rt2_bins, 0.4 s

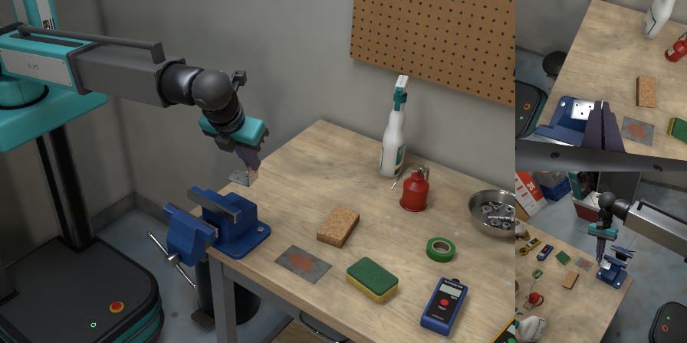R 782 121 205, -7 46 -88, 99 15 0, 2. Camera 1473 -664 944, -53 61 -59, 77 64 -2

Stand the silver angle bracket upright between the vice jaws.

0 110 64 122 128 128 110 255
